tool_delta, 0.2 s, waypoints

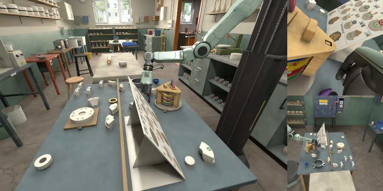R 34 437 809, 0 100 0, -19 0 -98, 17, tips 22 31 129, 23 82 131, 8 52 90, -13 48 79. Base. Camera 501, 0 48 88, 100 1 0

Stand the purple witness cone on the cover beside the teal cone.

R499501520500500500494t500503500i501497500m500500500r500500500 B501500500
